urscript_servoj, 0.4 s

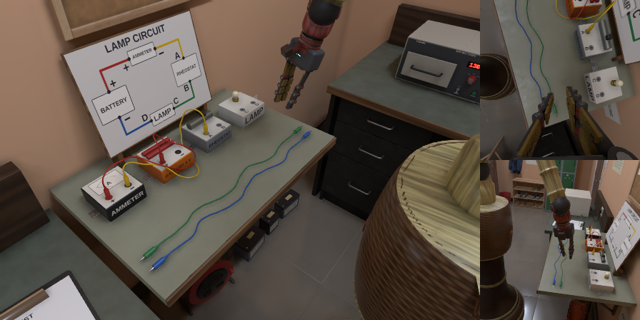R joints 29 30 27 93 32 26 44, 588 -233 160, 21 15 -97, 96 -20 18, 28. Torso joints 377. Base. Camera 112 548 710, 48 -57 -66, -76 -64 0
servoj([0.5062, 0.5239, 0.4739, 1.6224, 0.5586, 0.4620, 0.7600])
rq_move(200)
set_torso([0.377])
set_base([0.000, 0.000, 0.0000])

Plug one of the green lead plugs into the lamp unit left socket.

servoj([0.4852, 0.7226, 0.3910, 1.5114, -0.0743, 0.4806, 1.1697])
set_base([0.000, 0.000, 0.0001])
